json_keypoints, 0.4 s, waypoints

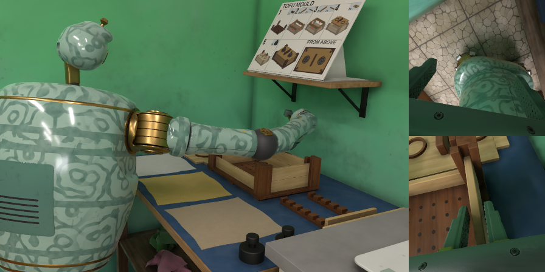R 656 -528 908, 58 48 -67, 64 -77 1, 22. L 325 165 638, 0 0 -100, 0 -100 0, 110. Base. Camera -833 -596 1307, 95 22 -23, 23 -97 2
{"right": {"points": [586.8, -584.6, 987.3, 642.3, -511.2, 907.4, 669.4, -543.8, 907.6]}, "left": {"points": [324.8, 165.2, 757.8, 324.7, 100.3, 637.7, 324.6, 230.3, 637.9]}, "base": [0.0, 0.0, 0.000]}

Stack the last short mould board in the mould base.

{"right": {"points": [586.1, -585.8, 997.5, 641.5, -512.4, 917.6, 668.7, -544.9, 917.8]}}
